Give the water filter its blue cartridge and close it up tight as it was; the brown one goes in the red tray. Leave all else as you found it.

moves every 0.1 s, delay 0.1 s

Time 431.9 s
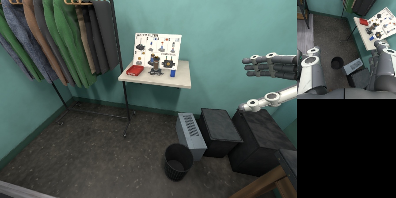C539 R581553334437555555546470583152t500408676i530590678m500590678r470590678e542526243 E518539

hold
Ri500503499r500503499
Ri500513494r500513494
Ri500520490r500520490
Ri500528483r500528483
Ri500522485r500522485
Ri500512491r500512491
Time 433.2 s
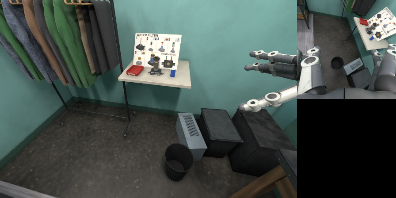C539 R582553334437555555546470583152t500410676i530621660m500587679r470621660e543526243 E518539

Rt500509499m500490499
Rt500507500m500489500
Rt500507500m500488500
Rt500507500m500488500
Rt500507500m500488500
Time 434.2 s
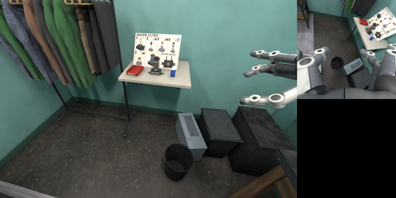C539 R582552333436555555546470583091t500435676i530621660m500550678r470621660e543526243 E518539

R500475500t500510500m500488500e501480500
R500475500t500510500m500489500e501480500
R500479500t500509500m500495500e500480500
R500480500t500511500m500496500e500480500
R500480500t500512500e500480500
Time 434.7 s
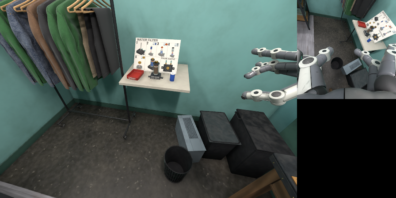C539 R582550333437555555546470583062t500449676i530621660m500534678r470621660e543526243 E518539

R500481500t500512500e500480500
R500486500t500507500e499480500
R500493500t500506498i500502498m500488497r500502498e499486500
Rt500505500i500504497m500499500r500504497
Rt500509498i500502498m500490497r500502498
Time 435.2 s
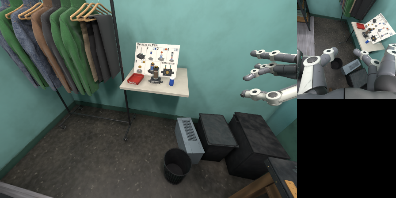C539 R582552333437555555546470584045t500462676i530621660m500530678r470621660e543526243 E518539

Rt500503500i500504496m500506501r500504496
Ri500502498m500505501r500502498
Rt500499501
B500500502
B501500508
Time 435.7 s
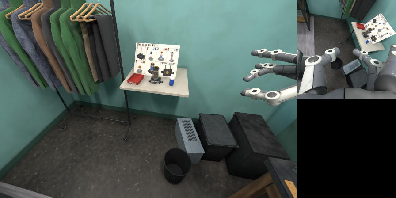C539 R582552333437555555546470583040t500467675i530624657m500530678r470624657e543526243 E518539

B501500515
B501500521
B502500526
B503500532
B503500539
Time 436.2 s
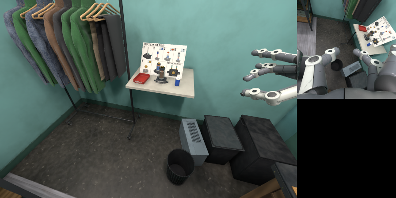C539 R582552333437554555546470583041t500466676i530624657m500531678r470624657e543526243 E518539

R499500500 B503500544
B503500549
B504500554
B504500559
B504500563
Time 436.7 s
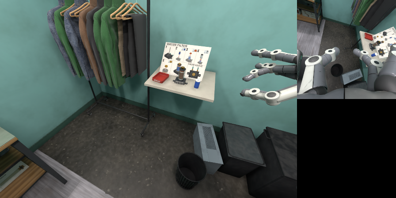C539 R582552333436555555546470583041t500466676i530624657m500531678r470624657e543526243 E518539

B505500567
B506500570
B506500574
B505500577
B505500579
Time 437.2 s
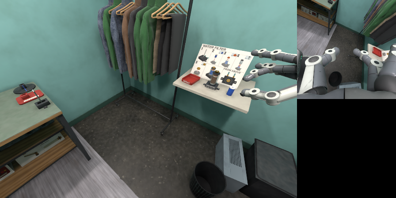C539 R582552333436555555546470584041t500466676i530624657m500531678r470624657e543526243 E518539

B506501580
B506501582
B506501583
R499500500 B506501583
B506501583
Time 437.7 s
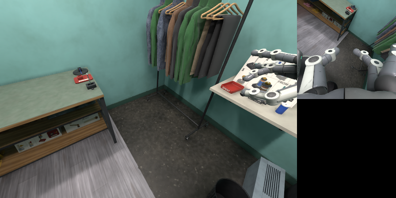C539 R582552333436555555546470584041t500466676i530624657m500531678r470624657e543526243 E518539

B506501582
R500499499 B506501581
B506501580
B506501578
R500500500 B505501575
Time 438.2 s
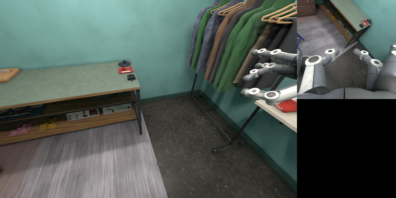C539 R582552333436555555546470584041t500466676i530624657m500531678r470624657e542526243 E518539

B505500571
B505500568
B505500565
B504500561
B504500557
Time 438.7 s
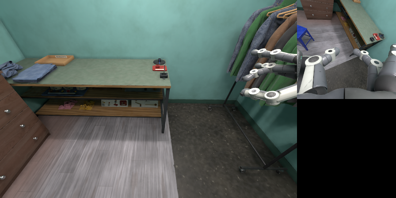C539 R582552333437555555546470584041t500466676i530624657m500531678r470624657e542526243 E518539

B503500552
B503500547
B503500541
R501500500 B503500535
B502500529
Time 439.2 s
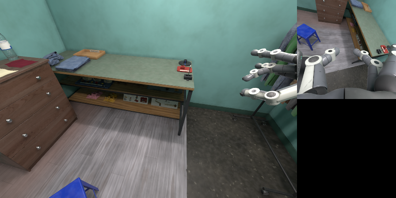C539 R582552333437555555546470584041t500466676i530624657m500531678r470624657e543526243 E518539

B502500524
B501500518
R501500500 B501500511
B500500505
B502500498
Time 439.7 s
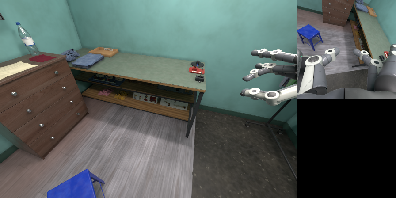C539 R582552333437555555546470584041t500466676i530624657m500531678r470624657e543526243 E518539

B507500490
B513500482
B518500474
R501500500 B523500466
B529499458
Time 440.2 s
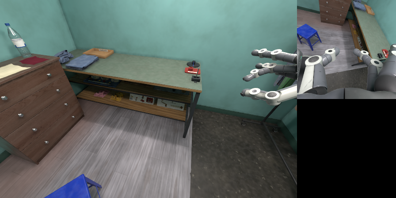C539 R582552333437555555546470583041t500466676i530624657m500531678r470624657e543526243 E518539

B534499452
B538498447
R500500500 B542498441
B546497436
R501500500 B549497432
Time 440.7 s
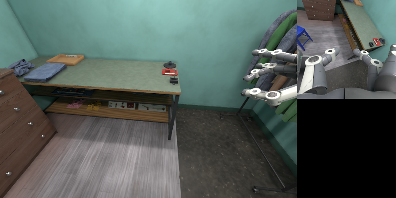C539 R582552333437555555546470583041t500466676i530624657m500531678r470624657e543526244 E518539

B552497428
B555496425
B556496422
B558496421
B558496420
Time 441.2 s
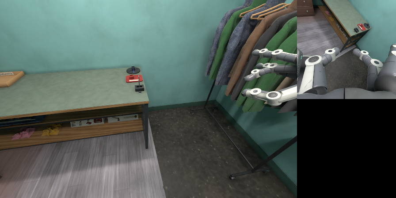C539 R582552333437555555546470583041t500466676i530624657m500531678r470624657e543526243 E518539

B559495419
B558495420
B557495422
B556496425
B554496428
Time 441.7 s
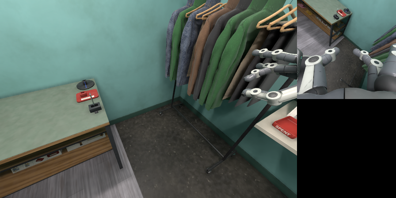C539 R582552333437555555546470584041t500466676i530624657m500531678r470624657e543526243 E518539

B551496429
B548496434
B544497441
B540497446
B536497451
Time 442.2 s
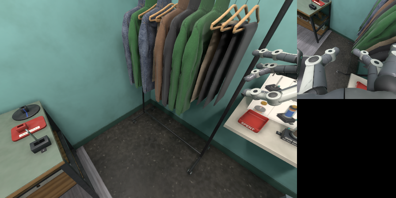C539 R582552333436555555546470584041t500466676i530624657m500531678r470624657e543526243 E518539

B532498458
B527498466
R499500500 B522498471
B516499479
R499500500 B510499487
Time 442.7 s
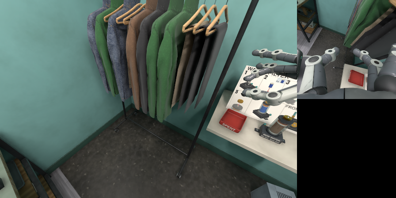C539 R582552333436555555546470584041t500466676i530624657m500531678r470624657e543526243 E518539

B505499493
hold
hold
hold
hold
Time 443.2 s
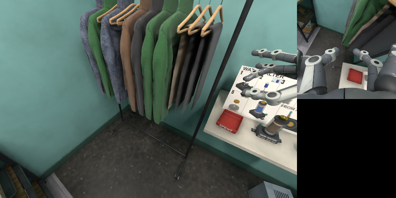C539 R582552333436555555546470584041t500466676i530624657m500531678r470624657e543526243 E518539

hold
hold
hold
B500500500
E489499
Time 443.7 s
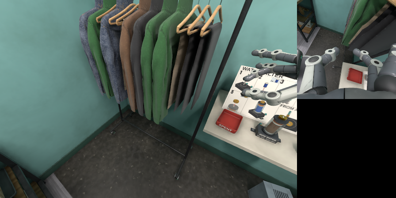C539 R582552333437555555546470583041t500466676i530624657m500531678r470624657e543526243 E518539

E465497
E432493
E400490
E376487
E364486
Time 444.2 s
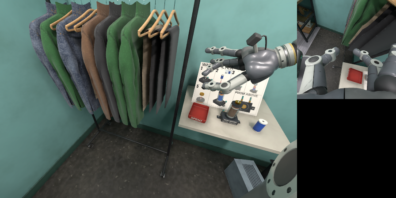C537 R546553353423555533518470594041t500466676i530624657m500531678r470624657e536527256 E500537

E366487
E381488
E408491
E444495
hold
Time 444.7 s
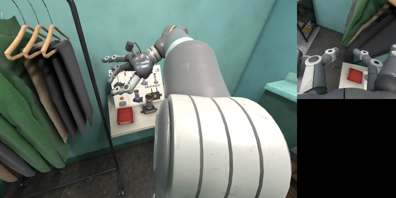C533 R462554356419555479458470586041t500466676i530624657m500531678r470624657e513528272 E463534

hold
hold
hold
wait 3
R500501501500500499500
R501504504499501497500
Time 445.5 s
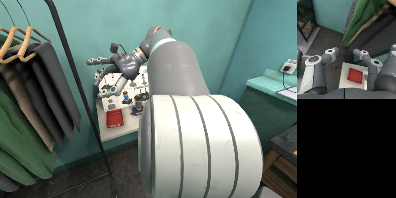C533 R454554353420555475453470583041t500466676i530624657m500531678r470624657e510528272 E459533

R502508509498501494500
R503513514497502491500
R504517518496503488500
R506520522496504486500
R508523527497505484500
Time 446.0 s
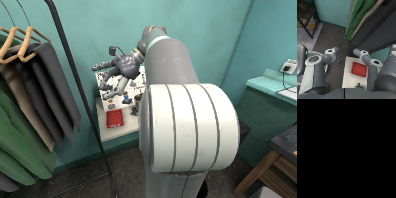C533 R456561360429566474452483586041t500466676i530624657m500531678r470624657e510528279 E459533

R510525531497506482500
R513526534497507480500
R515526538498508479500
R516525541500509480500e499507534
R517524543502510480500e500508533
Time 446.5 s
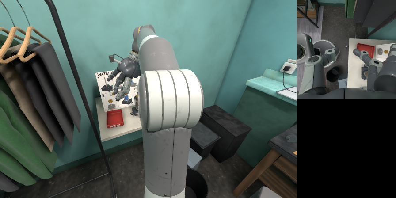C533 R464576379454586477462504592041t500466676i530624657m500531678r470624657e508530296 E459533

R519522544503510481500e499510533
R517520544504510482500e498511533
R517518544505511484500e498512531
R517516542505511486500e499512528
R516514539506510488500e499512525
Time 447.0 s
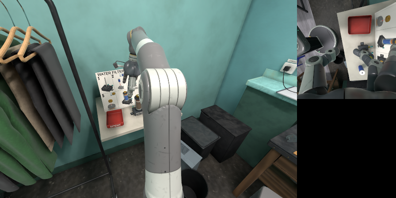C533 R474588404482598488484509598041t500466676i530624657m500531678r470624657e508536315 E459534

R515511535506509489500e499511521
R513508529506508491500e499509518
R510507524505506493500e500508514
R508505518504505495500e500506511
R506503513503504497500
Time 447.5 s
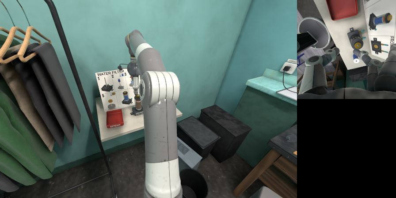C533 R482593421498600498500502600041t500466676i530624657m500531678r470624657e507543328 E459533

R503501506
R500500502501500499500
R500500500
hold
hold
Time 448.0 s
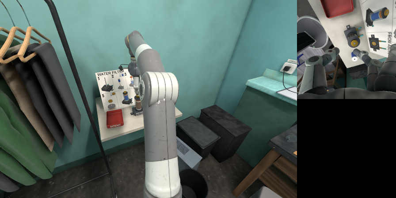C533 R483594423500600500502500600041t500466676i530624657m500531678r470624657e507544330 E459533

R500500500500521500500
R500500500500542500500
R499500500500549500500
R499499499500549501500
R500500500501549500500
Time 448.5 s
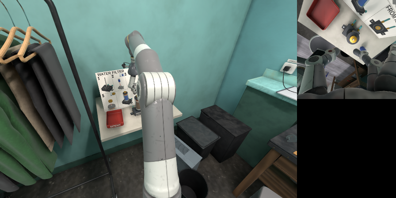C533 R483594423500600500559500581041t500466676i530624657m500531678r470624657e505544329 E459533

R500500500500549500500
R499500500500549500500
R500500500500548500500e498500499
R500499499500548500500
R501500500500549500500
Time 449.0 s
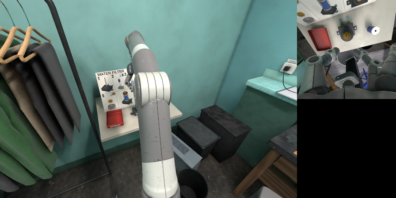C533 R483594423500600500600500499041t500466676i530624657m500531678r470624657e502543328 E459533

R499500500501549500500
R500500500500546500500
R500501501500530500500
R499504505500514500500
R499507507500510500500
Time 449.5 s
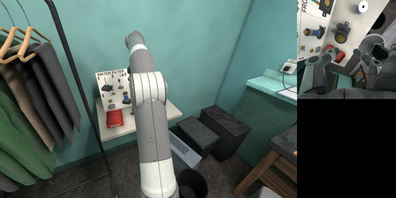C533 R483595424500600500572500431041t500466676i530624657m500531678r470624657e499543328 E459533

R499509509500513500500
R499511511500516500500
R499511511500516500500
R498513510501515500500
R499514509501513500500
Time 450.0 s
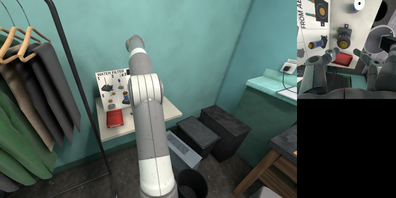C533 R482600429500600500551500414041t500466676i530624657m500531678r470624657e497547333 E459533

R499515506500509500500
R500516504500505500500
R500516501
R500513500
R500507500
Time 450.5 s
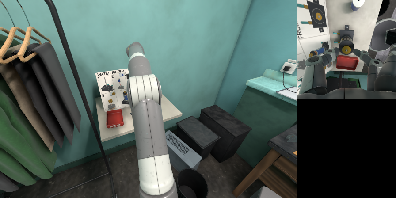C533 R482609432500600500539500408041t500466676i530624657m500531678r470624657e496549335 E459533

hold
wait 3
Rt500502500m500498500
R500499500t500505499i500497503m500493499r500497503
Rt500507500i500501500m500493500r500501500
Rt500505500m500496500
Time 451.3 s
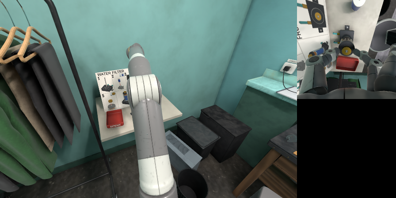C533 R482610432500600500540500408038t500468676i530624657m500529678r470624657e496548334 E459533

Rt500504501i500501499m500497501r500501499
Rt500504500m500496500
Rt500501499m500498499
Rt500505498i500499501m500492497r500499501
Rt500509497i500495504m500485495r500495504
R500500500500497500500t500510496i500491507m500484494r500491507
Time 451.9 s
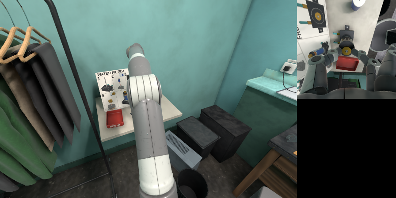C533 R482610432500600500540500408026t500474675i530623659m500524677r470623659e496548334 E459533

R500499500500478500500t500511497i500492507m500483495r500492507e508500501
R500499500500459500500i500492506r500492506
R500499501500451500500i500492505r500492505
R500500501500450500500i500492505m500483494r500492505
R500500500500449500500i500492505r500492505
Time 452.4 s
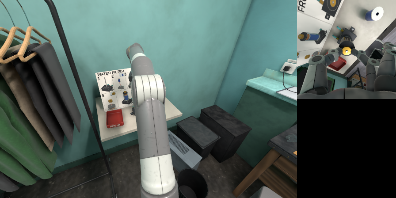C533 R482610432500600500586500448024t500476675i530609669m500523678r470609669e499548335 E459533

R500500500500449500500t500509497i500492505r500492505
R500500501500450500500
R500500501500450500500
R500500501500449500500
R499500501500449500500e510501502
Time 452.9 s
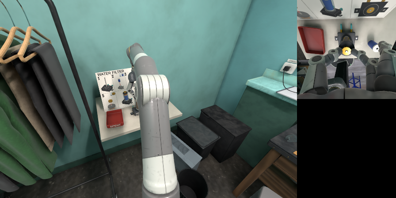C533 R482610432500600500590500543024t500475675i530601674m500523678r470601674e503548336 E459533

R499500501500450500500
R499500500500450500500
R499500500500449500500
R499500500500450500500
R499500500500451500500
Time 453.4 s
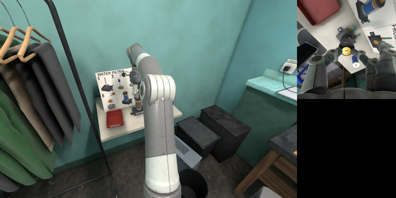C533 R482610432500600500515500599024t500475675i530600674m500523678r470600674e507549336 E459533

R499500500500452500500
R498501500500452500500
R498501500500452500500e508503504
R499500500500451500500
R499501500500452500500
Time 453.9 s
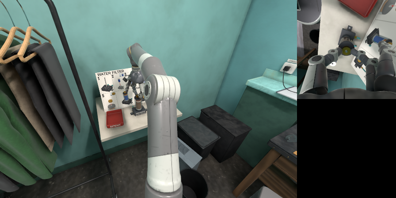C533 R482610432499600500429499571024t500475675i530600674m500523678r470600674e510549337 E459533

R499501499500452499500
R499500499500452499500
R499501500500452500500
R499501500499452500500
R499500499500452500500
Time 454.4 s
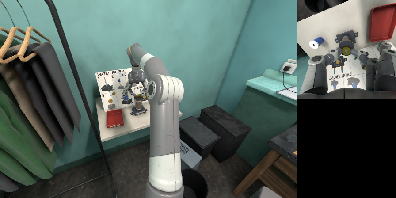C533 R482610432500600500401500485024t500475675i530600674m500522678r470600674e513550338 E459533

R500501500500452500500e508503503
R500501500500461500500t500506498m500491497
R500501500500480500500t500501500m500499500
Rt500499500m500501500
Rt500497500m500502500
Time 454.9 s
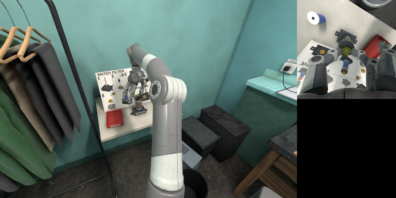C533 R482609432499600500430500428026t500474676i530600674m500523678r470600674e516551340 E459533

Rt500496500m500504500
R500500500m500503500
Rt500498500i500503498m500503500r500503498
R500500500500509500500i500513492r500513492
R500500500500529500500i500515490r500515490
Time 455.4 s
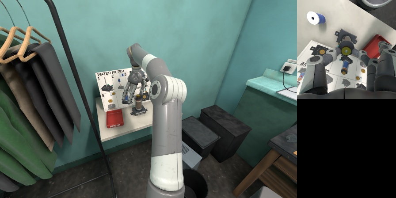C533 R482610432499600500429500430034t500470676i530602673m500527678r470602673e516551339 E459533

R500499500500544500500i500515490m500501500r500515490
R500499500500548500500i500512491r500512491
R500500500500549500500i500509493r500509493
R500500500500549500500i500505495r500505495e497499499
R500500500500549500500i500503497r500503497
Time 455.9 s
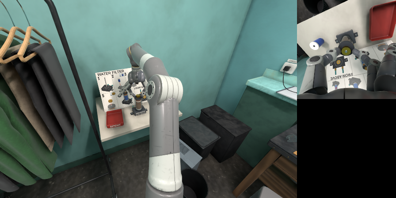C533 R482610432500600500400500507035t500470676i530622660m500528678r470622660e513550338 E459533

R501500500500549501500i500504497r500504497
R499500499500548501500
R500499499500548500500i500503497r500503497
R500500500500549500500
R500500500500549500500
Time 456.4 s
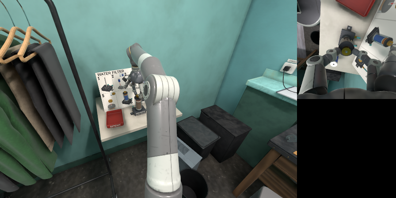C533 R482610432500600500448500585035t500470676i530624657m500528678r470624657e510549337 E459533

R500500500500548500500
R500500500500548501500e498499499
R500500500500548501500
R501500500500549500500
R499499500500549500500
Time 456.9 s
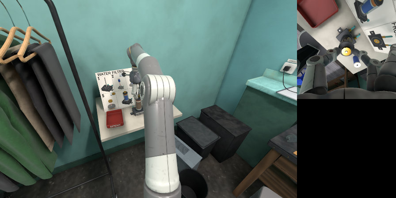C533 R482610432499600500538500592035t500470676i530624657m500528678r470624657e507549337 E459533

R499499500500548500500
R501500500500548500500
R500500500500548500500
R499500499500549500500e496499498
R500500500500549500500
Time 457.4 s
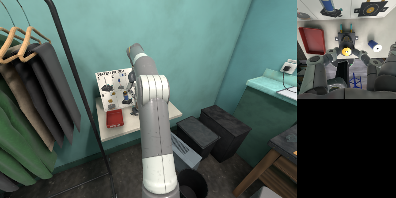C533 R482610432500600500597500523035t500470676i530624657m500528678r470624657e503549336 E459533

R500500500500548500500
R499500500500548500500
R500500500500548500500
R501500500500549500500
R500500500500549500500t500504500m500496500
